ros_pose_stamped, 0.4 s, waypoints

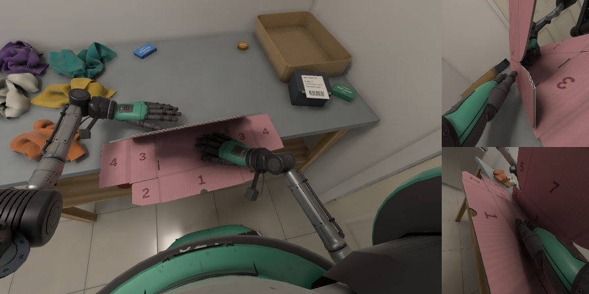R 371 -82 738, 21 21 -95, 65 70 30, 30, tips 55 104 74, 27 143 97, 5 155 101, -17 145 97, -40 123 85. L 526 119 766, -5 -42 -91, 7 90 -42, 31, tips 60 -102 74, 27 -143 97, 5 -153 102, -17 -145 97, -39 -119 90. Base. Camera 119 -16 1285, 49 -12 -86, -20 -98 2
right_pose: {position: {x: 0.3705, y: -0.0816, z: 0.7377}, orientation: {x: 0.364, y: 0.919, z: 0.140, w: 0.061}}
right_gripper: {position: 0.0299}
right_thumb: {thumb_x: 0.0551, thumb_y: 0.1041, thumb_z: 0.0743}
right_index: {index_x: 0.0272, index_y: 0.1434, index_z: 0.0966}
right_middle: {middle_x: 0.0051, middle_y: 0.1546, middle_z: 0.1006}
right_ring: {ring_x: -0.0174, ring_y: 0.1450, ring_z: 0.0975}
right_little: {little_x: -0.0397, little_y: 0.1227, little_z: 0.0848}
left_pose: {position: {x: 0.5261, y: 0.1195, z: 0.7657}, orientation: {x: -0.040, y: -0.975, z: 0.216, w: 0.015}}
left_gripper: {position: 0.0313}
left_thumb: {thumb_x: 0.0600, thumb_y: -0.1021, thumb_z: 0.0743}
left_index: {index_x: 0.0270, index_y: -0.1433, index_z: 0.0969}
left_middle: {middle_x: 0.0047, middle_y: -0.1534, middle_z: 0.1017}
left_ring: {ring_x: -0.0174, ring_y: -0.1448, ring_z: 0.0975}
left_little: {little_x: -0.0389, little_y: -0.1186, little_z: 0.0904}
base: {forward: 0.0000, left: 0.0000, turn_left: 0.000}

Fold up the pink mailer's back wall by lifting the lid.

right_pose: {position: {x: 0.3688, y: -0.0841, z: 0.7265}, orientation: {x: 0.366, y: 0.923, z: 0.111, w: 0.044}}
right_gripper: {position: 0.0144}
right_thumb: {thumb_x: 0.0551, thumb_y: 0.1042, thumb_z: 0.0742}
right_index: {index_x: 0.0252, index_y: 0.1381, index_z: 0.1029}
right_middle: {middle_x: 0.0022, middle_y: 0.1434, middle_z: 0.1118}
right_ring: {ring_x: -0.0176, ring_y: 0.1400, ring_z: 0.1030}
right_little: {little_x: -0.0397, little_y: 0.1226, little_z: 0.0846}
left_pose: {position: {x: 0.5772, y: 0.1660, z: 0.7577}, orientation: {x: 0.048, y: -0.986, z: 0.157, w: -0.004}}
left_gripper: {position: 0.0325}
left_thumb: {thumb_x: 0.0613, thumb_y: -0.1015, thumb_z: 0.0749}
left_index: {index_x: 0.0270, index_y: -0.1432, index_z: 0.0970}
left_middle: {middle_x: 0.0043, middle_y: -0.1525, middle_z: 0.1027}
left_ring: {ring_x: -0.0176, ring_y: -0.1444, ring_z: 0.0976}
left_little: {little_x: -0.0399, little_y: -0.1230, little_z: 0.0850}
base: {forward: 0.0001, left: 0.0001, turn_left: 0.000}
